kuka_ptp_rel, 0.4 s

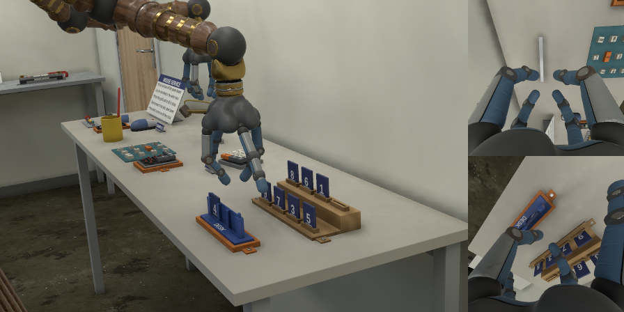R joints -49 69 108 102 114 78 108, 620 -277 110, -1 0 -100, 97 23 -1, 23, tips 0 -21 179, 137 0 165, 0 21 179, -137 0 165. L joints 69 61 -84 84 61 -92 70, 677 532 163, 0 0 -100, -56 -83 0, 48, tips 0 34 179, 33 0 179, 0 -34 179, -33 0 179. Torso joints 487. Camera 398 -1579 514, 16 95 -26, 98 -19 -7

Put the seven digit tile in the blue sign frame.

R: PTP_REL {A1 6.32, A2 0.41, A3 -3.89, A4 -14.58, A5 -4.14, A6 -2.04, A7 9.12}
R: GRIP(24.7)
R: SET_index({index_x 1.7, index_y 0.0, index_z -1.5})
R: SET_ring({ring_x -1.7, ring_y 0.0, ring_z -1.5})
L: PTP_REL {A1 0.20, A2 0.06, A3 0.04, A4 0.32, A5 0.07, A6 -0.14, A7 0.07}
L: GRIP(47.9)
SET_torso({t1 -1.4})
